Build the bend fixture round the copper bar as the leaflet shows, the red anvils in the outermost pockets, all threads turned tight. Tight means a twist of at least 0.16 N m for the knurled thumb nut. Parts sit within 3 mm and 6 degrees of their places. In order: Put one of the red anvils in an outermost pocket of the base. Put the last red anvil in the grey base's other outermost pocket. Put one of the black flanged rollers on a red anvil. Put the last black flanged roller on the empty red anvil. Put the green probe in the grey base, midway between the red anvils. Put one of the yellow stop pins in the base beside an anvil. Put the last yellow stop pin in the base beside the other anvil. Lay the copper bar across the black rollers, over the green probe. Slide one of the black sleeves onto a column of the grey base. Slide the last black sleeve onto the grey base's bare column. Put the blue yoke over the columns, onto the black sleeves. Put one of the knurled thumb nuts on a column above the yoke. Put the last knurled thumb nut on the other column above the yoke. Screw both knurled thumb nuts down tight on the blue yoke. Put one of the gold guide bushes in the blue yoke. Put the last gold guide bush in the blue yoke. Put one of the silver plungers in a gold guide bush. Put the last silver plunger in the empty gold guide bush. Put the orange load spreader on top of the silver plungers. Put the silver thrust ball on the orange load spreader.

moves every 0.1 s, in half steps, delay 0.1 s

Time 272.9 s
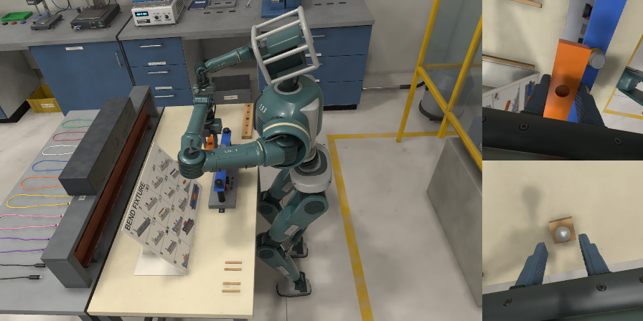C542 R430760651499600499400499507045e504693665 L448732530499600500600501493034e445684455

hold
L503496500
L510496501
L520496498
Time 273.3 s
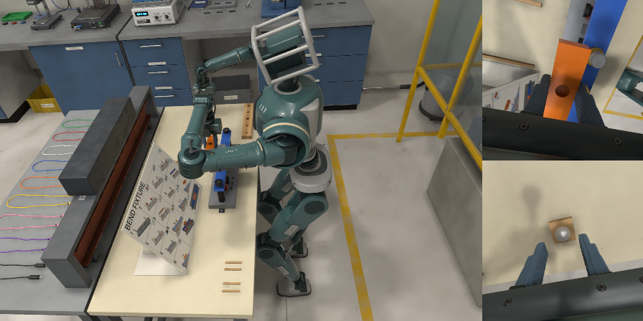C542 R430760651499600499400499507045e504693665 L449732530499600500600501494034e445684455

L535498498498500499500
L545500499
L543506499
L530512499
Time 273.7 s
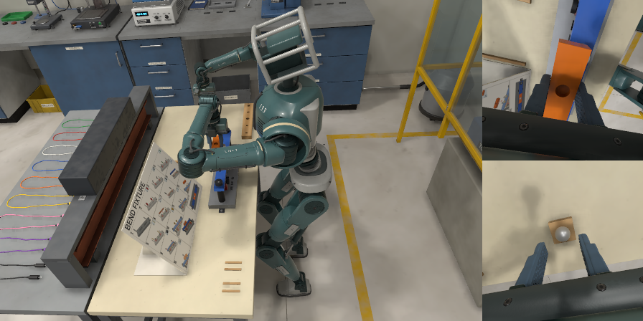C542 R430760651499600499400499507045e504693665 L457733530500600500600500494034e445684456

L516516500
L506516499
L501512498
L498508499
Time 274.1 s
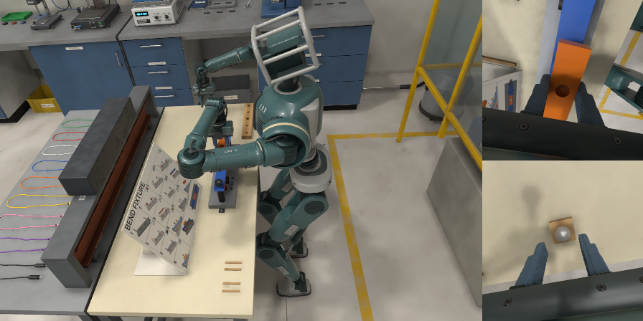C542 R430760651499600499400499507045e504693665 L460737530500600500600500494034e445686456

L500504500
hold
hold
hold
